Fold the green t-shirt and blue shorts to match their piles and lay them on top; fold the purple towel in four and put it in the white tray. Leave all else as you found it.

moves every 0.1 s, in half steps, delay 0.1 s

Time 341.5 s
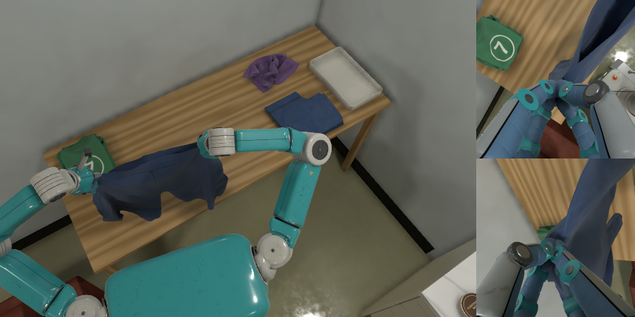C562 R475759394474586544438520424000t500494624i501500626m500506628r490500626e552745383 L392759367512586550595476519000t500506622i504500625m500494625r490500619e331751312

hold
hold
hold
hold
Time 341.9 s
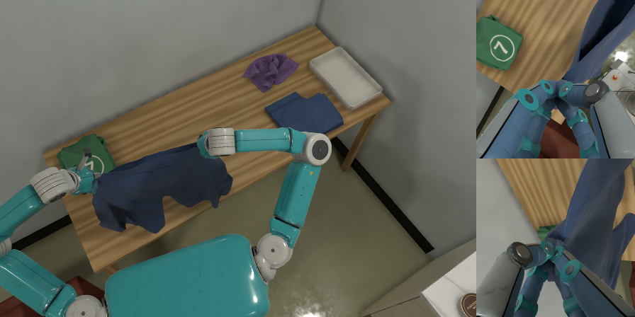C562 R475759394474586544438520424000t500494624i501500626m500506628r490500626e552744383 L392759367512586550595476519000t500506622i504500625m500494625r490500619e331751312

hold
hold
hold
hold
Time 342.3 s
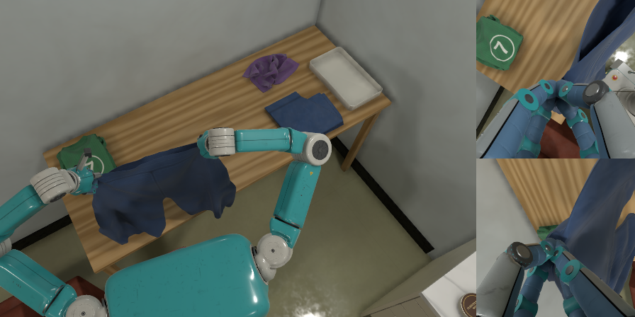C562 R475759394474586544438520424000t500494624i501500626m500506628r490500626e552744383 L392759367512586550595476519000t500506622i504500625m500494625r490500619e331751312

hold
hold
hold
hold
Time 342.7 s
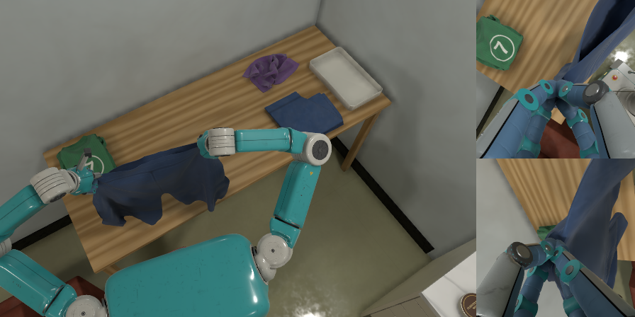C562 R475759394474586544438520424000t500494624i501500626m500506628r490500626e552744383 L392759367512586550595476519000t500506622i504500625m500494625r490500619e331751312

hold
hold
hold
hold
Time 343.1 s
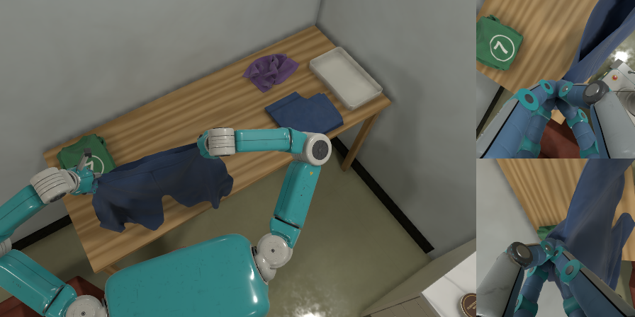C562 R475759394474586544438520424000t500494624i501500626m500506628r490500626e552744383 L392759367512586550595476519000t500506622i504500625m500494625r490500619e331751312

hold
hold
hold
hold
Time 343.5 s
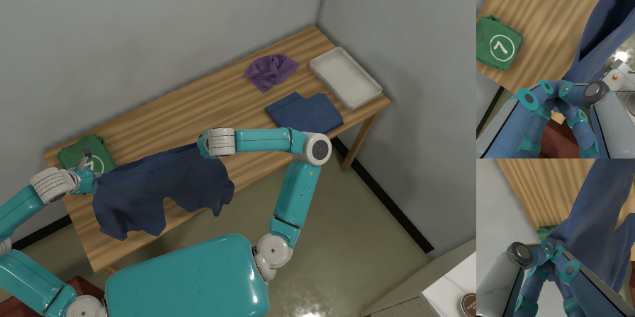C562 R475759394474586544438520424000t500494624i501500626m500506628r490500626e552744383 L392759367512586550595476519000t500506622i504500625m500494625r490500619e331751312

hold
hold
hold
hold
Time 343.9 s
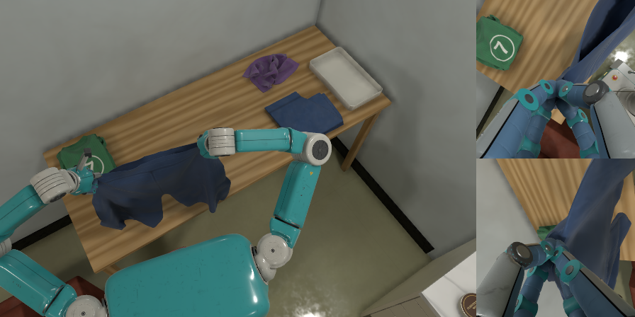C562 R475759394474586544438520424000t500494624i501500626m500506628r490500626e552744383 L392759367512586550595476519000t500506622i504500625m500494625r490500619e331751312

hold
hold
hold
hold
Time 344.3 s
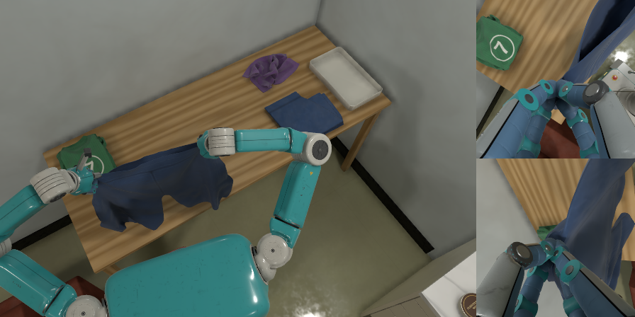C562 R475759394474586544438520424000t500494624i501500626m500506628r490500626e552744383 L392759367512586550595476519000t500506622i504500625m500494625r490500619e331751312

hold
hold
hold
hold
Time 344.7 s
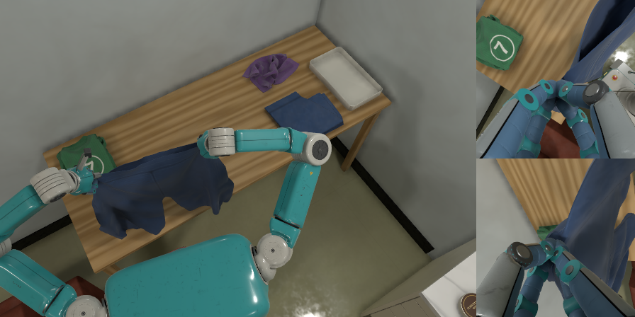C562 R475759394474586544438520424000t500494624i501500626m500506628r490500626e552744383 L392759367512586550595476519000t500506622i504500625m500494625r490500619e331751312

hold
R508496497500498500500 L507496494500498500500
R514496498498496499500 L516496490498496499500
R523496497499494497500 L526496486499494497500
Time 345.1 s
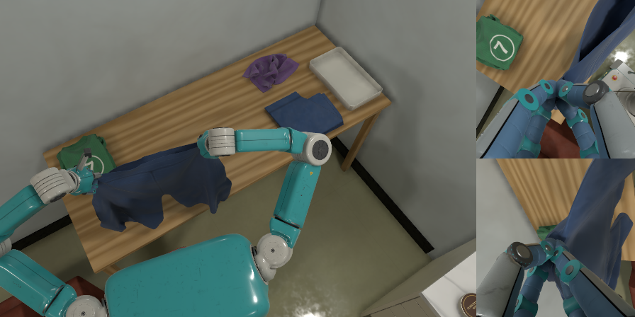C562 R475759394474586544439520424000t500494624i501500626m500506628r490500626e553745383 L392759367511586550595476519000t500506622i504500625m500494625r490500619e332751312

R530496496499492497500 L536498483497494497500
R537498495497490497500 L544498480497492497500
R546498496495488496500 L552498477497488497500
R553498500496486494500 L558498478496486494500
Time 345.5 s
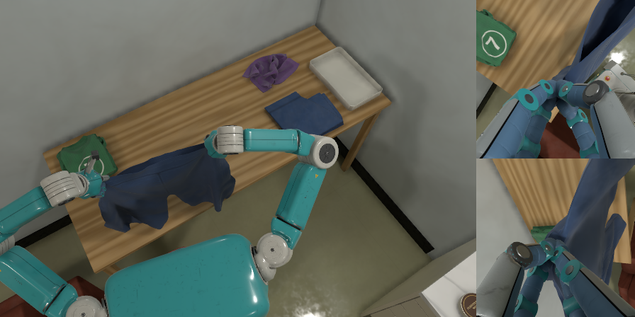C562 R481759394473587541444520420000t500494624i501500626m500506628r490500626e558746381 L399759364511586549594474525000t500506622i504500625m500494625r490500619e335749315

R558498502496486494500 L564498479494486493500
R560500503496484494500 L566498479494486493500e540458518
R559500505494484493500 L567500482496486494500e543454513
R558500507494484493500 L566500486496484494500e546464521
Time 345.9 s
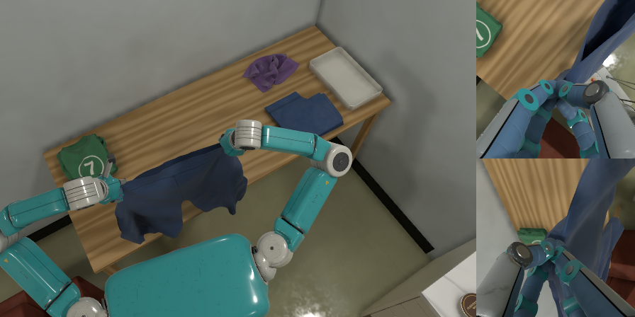C562 R493760394473590535454520413000t500494624i501500626m500506628r490500626e569749376 L413760360509588547589472535000t500506622i504500625m500494625r490500619e343742320

R558500508496484494500 L564502489494484493500e551474527
R558502513496484494500 L563502496494486493500
R557502515494484493500 L563502497496486494500
R555502518496488494500 L561502501496490494500
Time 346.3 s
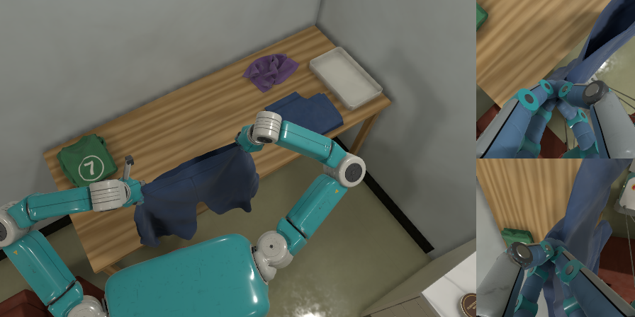C562 R506761396473592528466518408000t500494624i501500626m500507628r490500626e578752370 L426761358508589545583469546000t500506622i504500625m500494625r490500619e353735325

R555504520499492493500 L559504505499494493500
R556506521500496491500e527500468 L558506507499496493500
R556508521501500492500 L560510507501500494500
R557512524501502494500 L561512510501502492500
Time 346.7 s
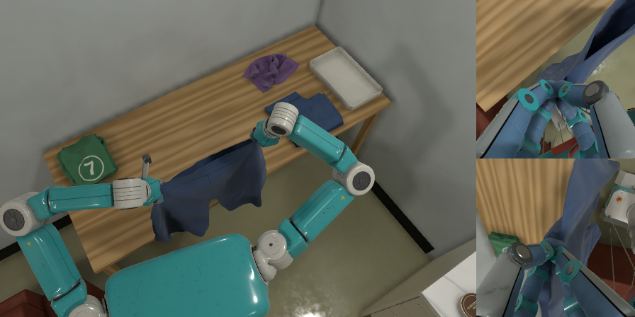C562 R518762401476594525473518405000t500494624i501500626m500507628r490500626e584754364 L439762359509589544579466552000t500506622i504500625m500494625r490500619e364733331

R557514525501502494500 L560514514501502492500
R553514524501502494500 L554514516501502494500
R547514521501500494500 L548514515501502494500
R540512518501500494500 L541510512
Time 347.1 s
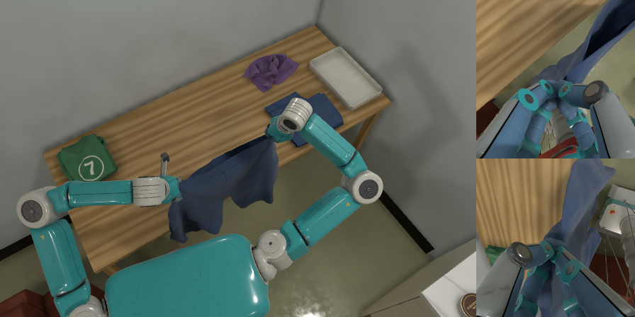C562 R530766406481595525473520406000t500495624i501500626m500507628r490500626e588754357 L452766362514589544578462551000t500506622i504500625m500494625r490500619e373734335

R532508517 L534508511500500496500
R523506513502500496500 L525506509500500496500
R516502507 L515502505
R508500501 L508498501
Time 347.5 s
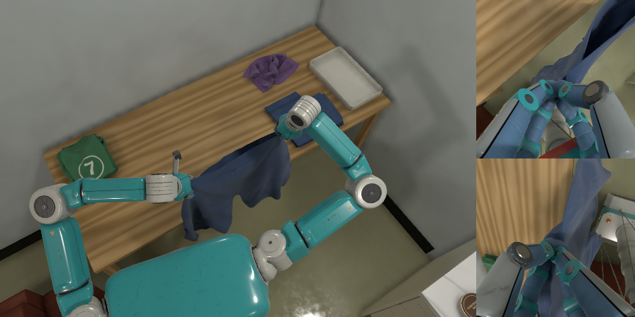C562 R537769410484595526474521406000t500495624i501500626m500507628r490500626e590754354 L460769365517588544577460550000t500506622i504500625m500494625r490500619e379735338

R503498499
hold
L499498497
hold
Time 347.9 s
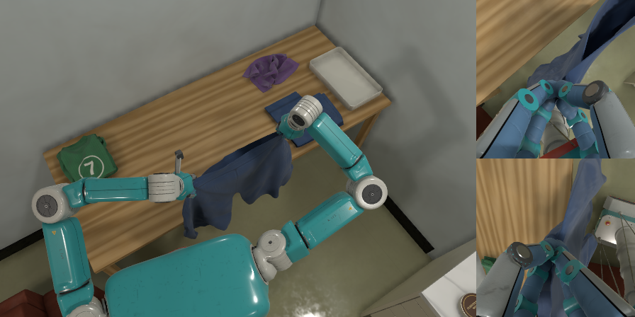C562 R538769411485595526474521406000t500495624i501500626m500507628r490500626e591754354 L461769365518588544576459550000t500506622i504500625m500494625r490500619e380735338

hold
hold
R499494497
hold
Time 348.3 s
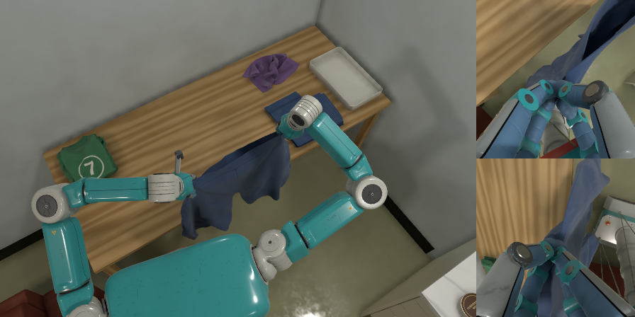C562 R538769411485595526474521406000t500495624i501500626m500507628r490500626e591754354 L461769365518588544576459550000t500506622i504500625m500494625r490500619e380735338

hold
hold
hold
hold
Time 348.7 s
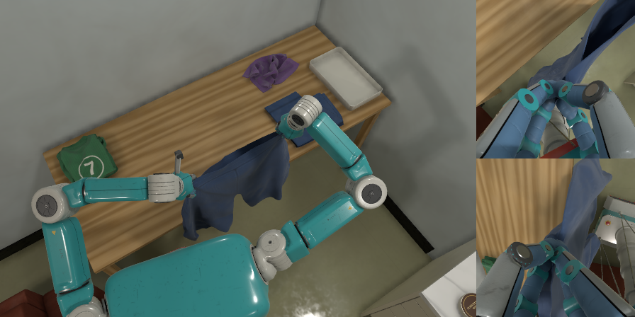C562 R538769411485595526474521406000t500495624i501500626m500507628r490500626e591754354 L461769365518588544576459550000t500506622i504500625m500494625r490500619e380735338

hold
R501498498 L501498498
R501508498e498514504 L501506498e498510499
R501520498e499532508 L499520497e497524501
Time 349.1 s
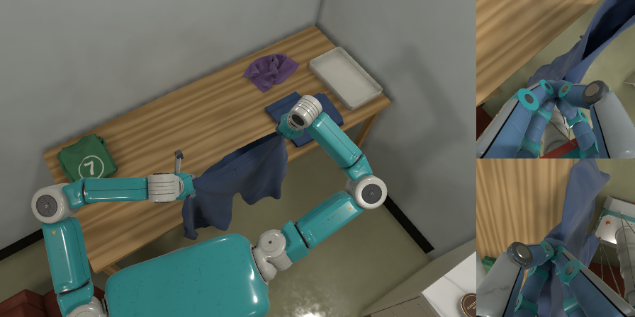C562 R538769411485595526474521406000t500495624i501500626m500507628r490500626e591754354 L461769365518588544576459550000t500506622i504500625m500494625r490500619e380735338

R501534498e499544508 L498534499e497536501
R501544498e500550504 L500542500e498544504
R501550498e501552503 L501550498e498548505
R501544498498500499500e500548504 L502544496e498546504
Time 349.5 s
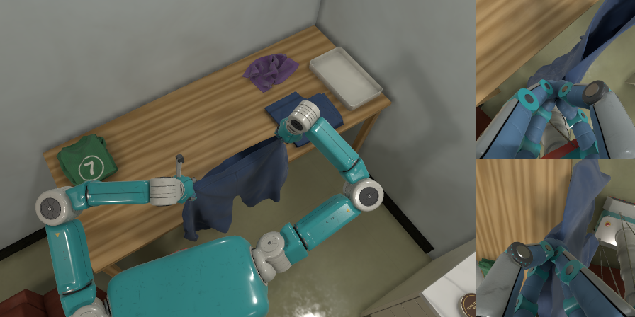C562 R538777411485595526474521406000t500495624i501500626m500507628r490500626e591763355 L461776365518588544576459550000t500506622i504500625m500494625r490500619e380742339

R501540498e500548504 L501542498e498544504
R501536498e500546504 L499536497e499542502
R501540498e501548503 L499538497e498542504
R501536498e500546504 L501536498e498542504
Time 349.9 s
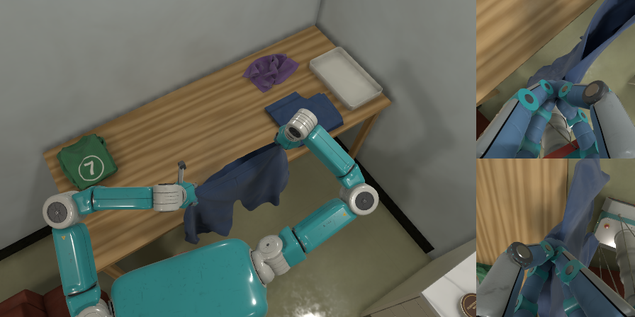C562 R538787411485596525474521406000t500495624i501500626m500507628r490500626e591773356 L461787365518588544576459550000t500506622i504500625m500494625r490500619e380752340

R501534498e500544504 L501534498e498540504
R501534498e500544504 L501534498e499538502
R501536498e500546504 L501536498e498540504
R501534498e499546506 L499536497e498540504
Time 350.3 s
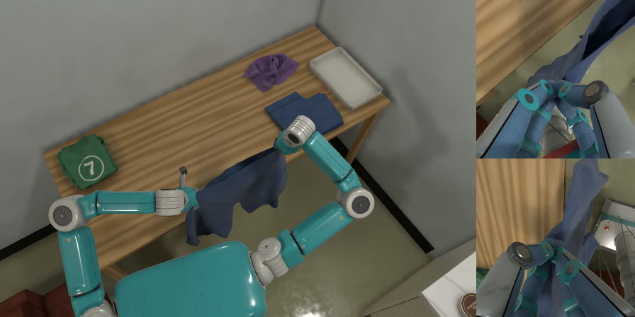C562 R538795411485596525474521406000t500495624i501500626m500507628r490500626e591783357 L461795365518588544576459550000t500506622i504500625m500494625r490500619e380761340

R501534498e500546504 L499534497e498540504
R499532497e499548508 L501532498e499540502
R500524496e495550515 L502524496e502536501
R501510498502502501500e496536514 L502510496
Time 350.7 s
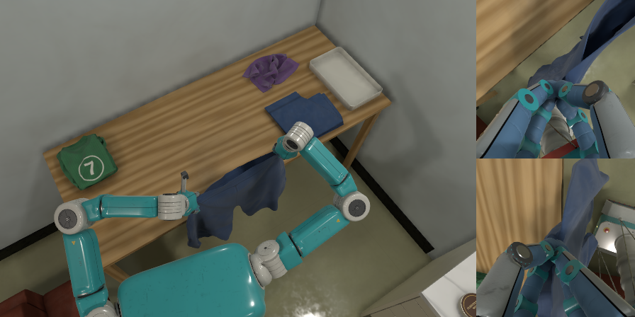C562 R538803411485596525474521406000t500495624i501500626m500507628r490500626e590793358 L461803365518588544576459550000t500506622i504500625m500494625r490500619e380770341

R501498498e499516506
R502496496500500500500
hold
hold
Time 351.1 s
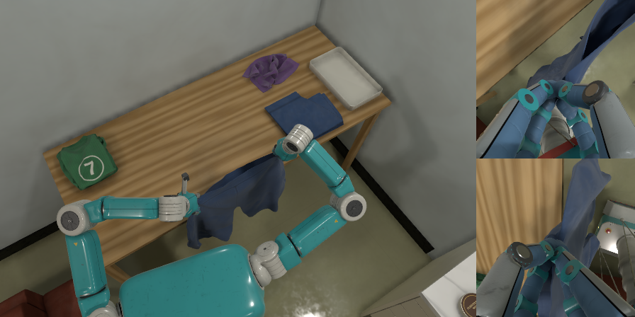C562 R538805410485595526473521406000t500495624i501500626m500507628r490500626e590798360 L461805365518588544576459550000t500506622i504500625m500494625r490500619e380772341

hold
hold
hold
hold
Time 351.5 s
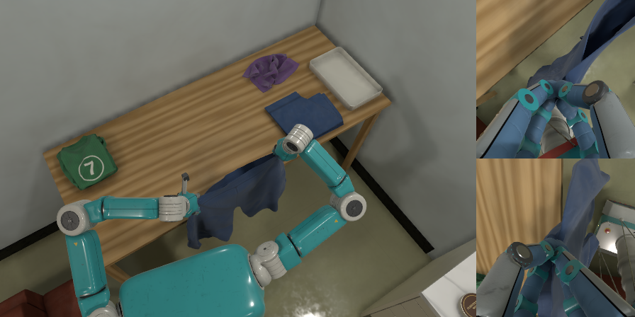C562 R538805410485596525474521406000t500495624i501500626m500507628r490500626e590798360 L461805365518588544576459550000t500506622i504500625m500494625r490500619e380772341

hold
hold
L499496497
hold
R501500498 L499502497
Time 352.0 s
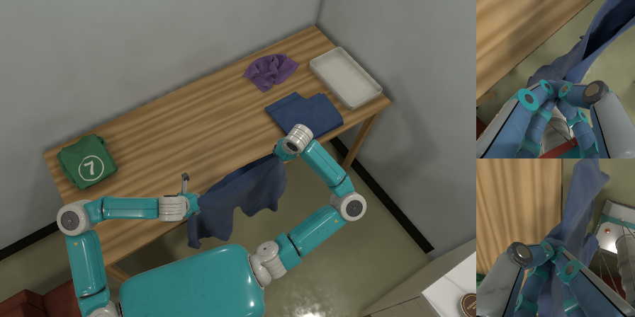C562 R538805411485596525474521406000t500495624i501500626m500507628r490500626e590798360 L461805365518588544576459550000t500506622i504500625m500494625r490500619e380772341

R501506498e507492485 L501508498
R499514497e512486474 L501514498
R499520497e511482472 L501518498
R501526498 L501526498
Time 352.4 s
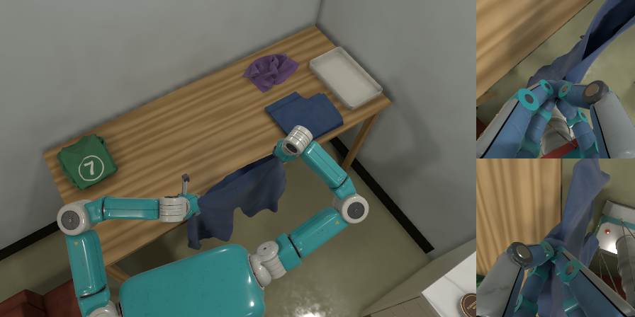C562 R538808410485596525474521406000t500495624i501500626m500507628r490500626e591796357 L461808365518588544576459550000t500506622i504500625m500494625r490500619e380773342

R500530500 L501532498
R500536500 L499538497
R500542500 L498542499
R501548498 L500548500
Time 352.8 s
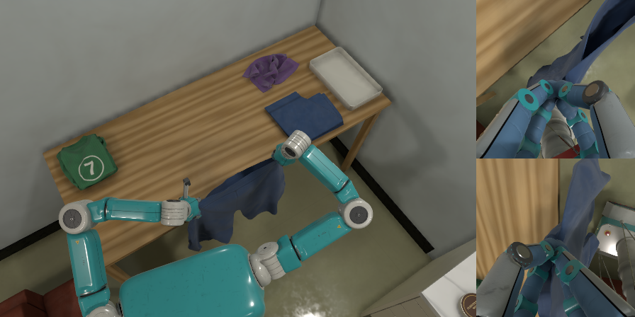C562 R538816411485596525474521406000t500495624i501500626m500507628r490500626e593793352 L461816365518588544576459550000t500506622i504500625m500494625r490500619e379776343

R501552498 L500554500
R500556500 L498558499
R499560502 L497560501
R499560502 L499560502
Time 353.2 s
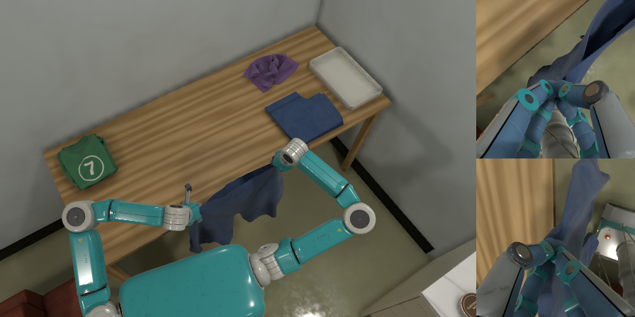C562 R538828411485596525474521406000t500495624i501500626m500507628r490500626e593786344 L461828365518588544576459550000t500506622i504500625m500494625r490500619e378782346

R499560502 L500562500
R499560502 L498562499
R497560503 L497560501503500499500
R497560503 L497560503
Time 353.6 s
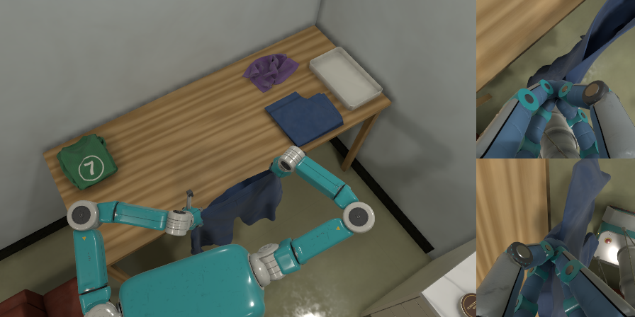C562 R537842412485596525474521406000t500495624i501500626m500507628r490500626e593786344 L460842366518588544576459550000t500506622i504500625m500494625r490500619e378790349

R497560503502500501500 L498560504
R498562504 L496562505499500502500
R497564507504500502500 L495566506500500504500
R493568510 L493568510502500505500
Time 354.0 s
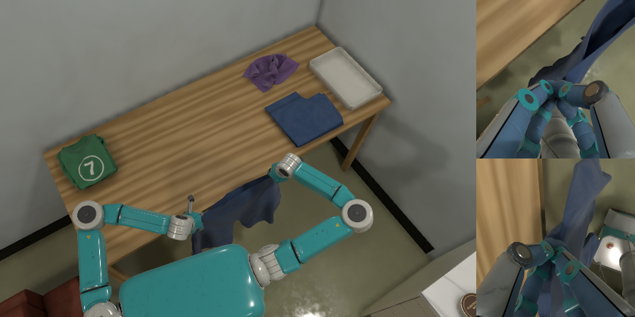C562 R537856413485595526473521406000t500495624i501500626m500507628r490500626e594792347 L459856367518588545577459550000t500506622i504500625m500494625r490500619e378798351

R489568515504500502500 L492568514502498505500
R488566517504500502500 L487564518500498504500
R486558520504500502500 L486558520500498504500e501530503
R486544522504500502500 L486546522502498505500
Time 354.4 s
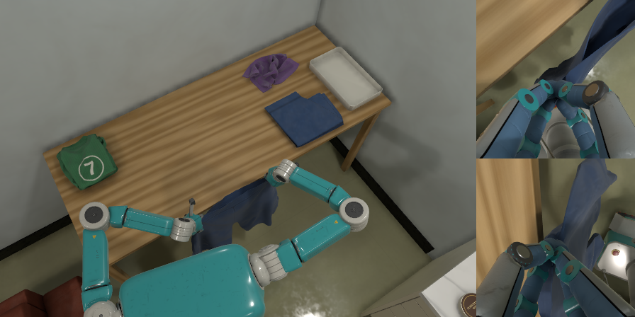C562 R534871416483595528473523406000t500495624i501500626m500507628r490500626e595804353 L457871371514588545578462550000t500506622i504500625m500494625r490500619e379807352

R487532525505500502500 L484534526504498506500
R483522528505500502500 L481522529504500506500
R479516532507500503500 L479516532505500504500
R476514539506500505500 L476514539505498504500
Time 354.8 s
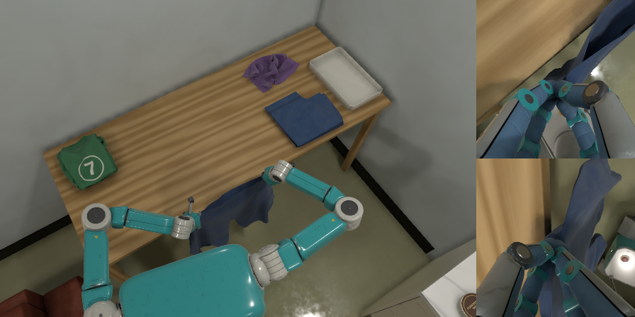C562 R531878422481593531473526407000t500495624i501500626m500507628r490500626e594815358 L454878377510587548579464550000t500506622i504500625m500494625r490500619e379811352

R473512545506500505500 L472512542506498507500
R472508549507500503500i451500443 L470508548506498507500
R469506550507500503500 L469508550506498505500
R469506550507500503500 L469506550505498504500
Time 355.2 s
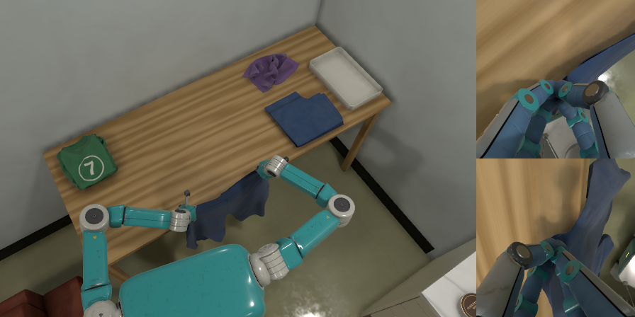C562 R525881433478591536472529408000t500494624i501500626m500507628r490500626e589825364 L448881387506586551580465549000t500506622i504500625m500494625r490500619e376812352

R470504548507500503500 L470504548505498504500e490496498
R474502543505500502500 L471500544505498504500
R476498539505500502500 L474498539503498503500
R478498534 L479498532503498503500
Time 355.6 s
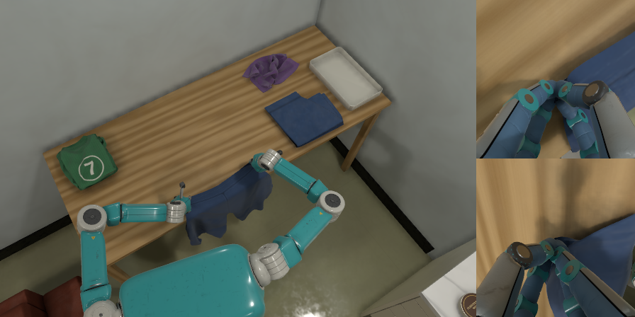C562 R519883443477589539472532410000t500494624i501500626m500507628r490500626e583832371 L442883397503584554580466549000t500506622i504500625m500494625r490500619e374812351

R481498529504500502500 L483500528
R486498522 L486498522501500503500
R491498516 L488498517501500503500
R494496508502500501500 L493496510
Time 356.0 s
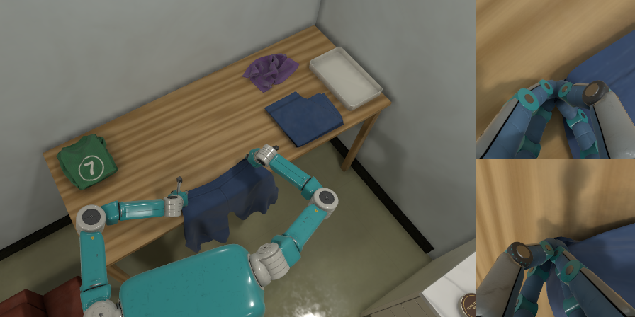C562 R515883449476588541471533410000t500494624i501500626m500507628r490500626e578835375 L438883403501584554581467549000t500506622i504500625m500494625r490500619e373812351

hold
hold
hold
hold
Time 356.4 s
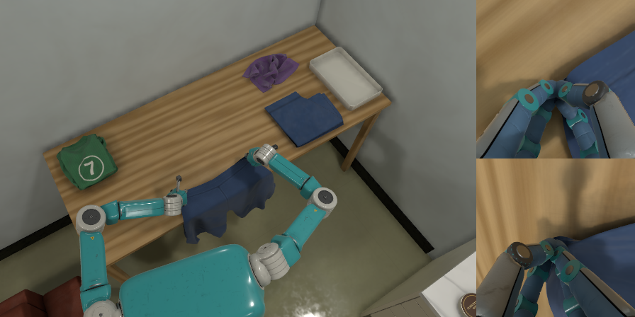C562 R514883450476588541471534410000t500494624i501500626m500507628r490500626e577835375 L438883404500584555581467549000t500506622i504500625m500494625r490500619e373812351

hold
hold
hold
hold
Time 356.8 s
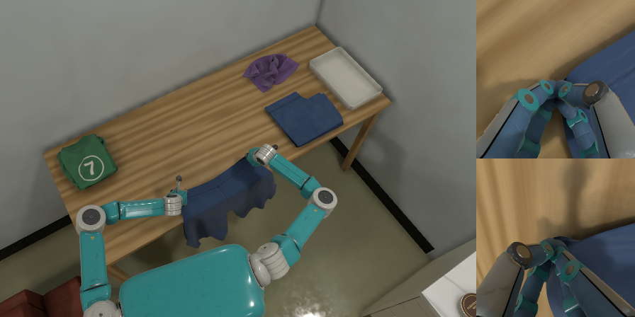C562 R514883450476588541471534410000t500494624i501500626m500507628r490500626e577835375 L438883404500584555581467549000t500506622i504500625m500494625r490500619e373812351

hold
hold
hold
hold
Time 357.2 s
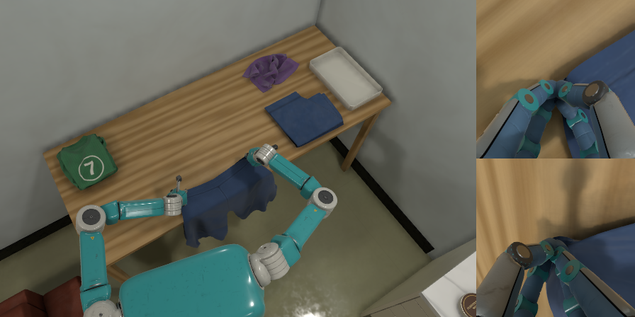C562 R514883450476588541471534410000t500494624i501500626m500507628r490500626e577835375 L438883404500584555581467549000t500506622i504500625m500494625r490500619e373812351

hold
hold
hold
hold
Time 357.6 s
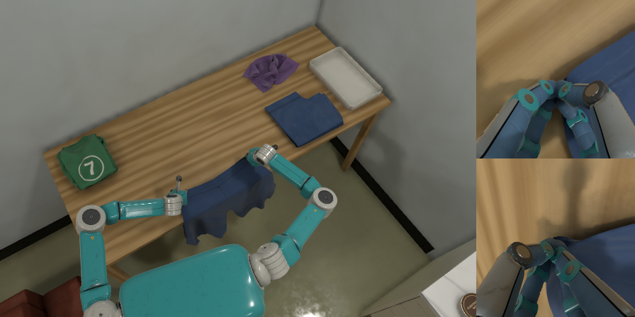C562 R514883450476588541471534410000t500494624i501500626m500507628r490500626e577835375 L438883404500584555581467549000t500506622i504500625m500494625r490500619e373812351

hold
hold
hold
hold
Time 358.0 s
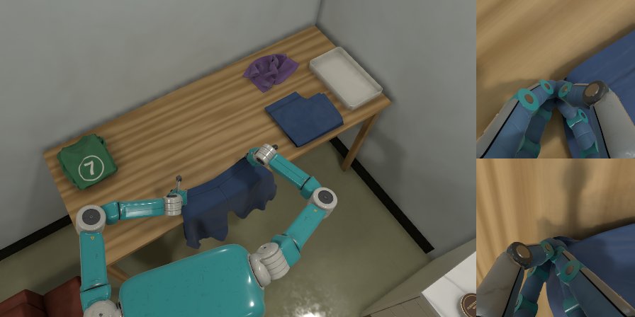C562 R514883450476588541471534410000t500494624i501500626m500507628r490500626e577835375 L438883404500584555581467549000t500506622i504500625m500494625r490500619e373812351

hold
hold
hold
hold
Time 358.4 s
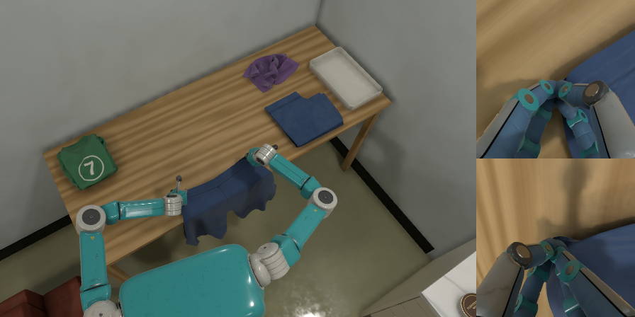C562 R514883450476588541471534410000t500494624i501500626m500507628r490500626e577835375 L438883404500584555581467549000t500506622i504500625m500494625r490500619e373812351

hold
hold
hold
hold
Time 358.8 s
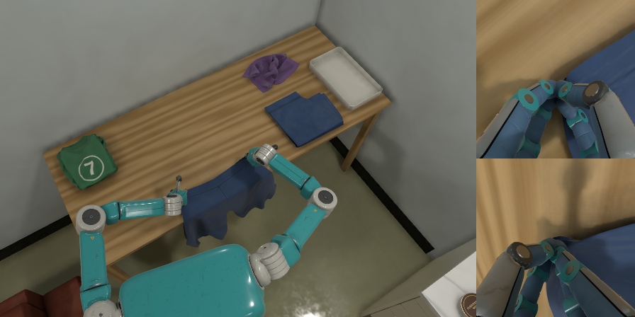C562 R514883450476588541471534410000t500494624i501500626m500507628r490500626e577835375 L438883404500584555581467549000t500506622i504500625m500494625r490500619e373812351

hold
hold
hold
hold
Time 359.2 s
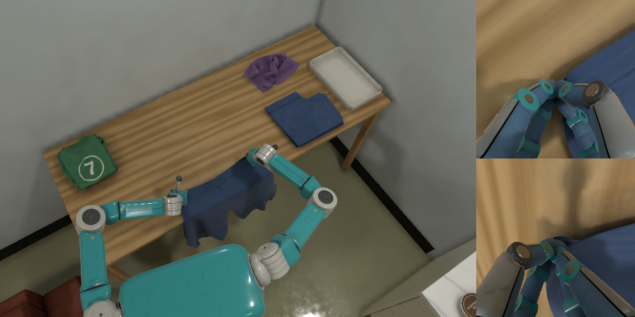C562 R514883450476588541471534410000t500494624i501500626m500507628r490500626e577835375 L438883404500584555581467549000t500506622i504500625m500494625r490500619e373812351

hold
hold
hold
hold
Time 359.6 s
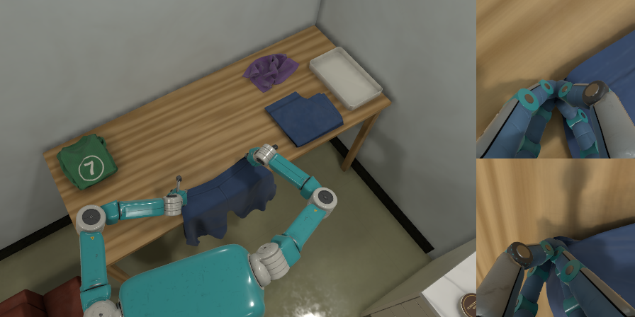C562 R514883450476588541471534410000t500494624i501500626m500507628r490500626e577835375 L438883404500584555581467549000t500506622i504500625m500494625r490500619e373812351

hold
hold
hold
hold
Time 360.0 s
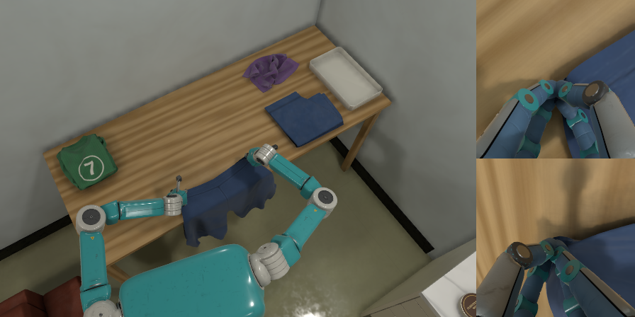C562 R514883450476588541471534410000t500494624i501500626m500507628r490500626e577835375 L438883404500584555581467549000t500506622i504500625m500494625r490500619e373812351

hold
hold
B505500500
B517500500
